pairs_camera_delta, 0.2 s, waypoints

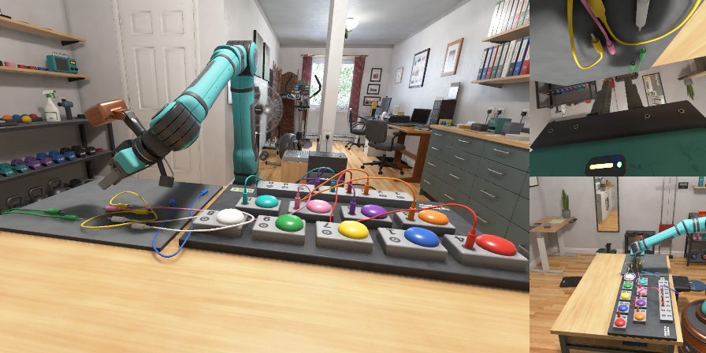R -369 12 611, -80 53 28, -13 29 -95, 24. Base. Camera 289, 3 -96 -29

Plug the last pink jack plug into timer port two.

position x=-2 y=+6 z=+2 rotation rx=+0.2 ry=+0.2 rz=+0.1 | base forward=+0 left=+0 turn_left=+0.0
